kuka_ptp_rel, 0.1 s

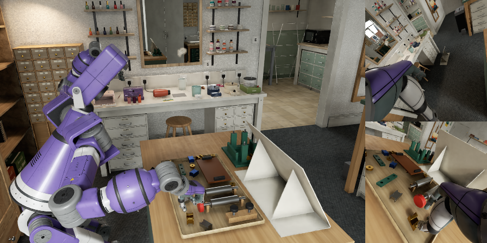R joints 140 131 -96 112 102 -69 -21, 270 -526 944, 4 13 -99, 100 3 4, 19, tips 15 24 124, 15 70 126, 6 44 74, -10 40 66. L joints 148 77 -64 112 85 -114 47, 402 381 1205, 0 0 -100, -94 -34 0, 96, tips 15 12 123, 21 -106 124, 4 -106 125, -13 -107 122. Torso joints 372. Base. Camera -192 -1156 1580, 53 76 -37, 81 -58 -2

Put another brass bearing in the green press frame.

R: PTP_REL {A1 -1.19, A2 1.25, A3 0.16, A4 2.52, A5 -3.93, A6 2.21, A7 8.22}
R: GRIP(18.0)
L: PTP_REL {A1 -0.03, A2 0.07, A3 -0.01, A4 0.07, A5 0.02, A6 0.04, A7 0.01}
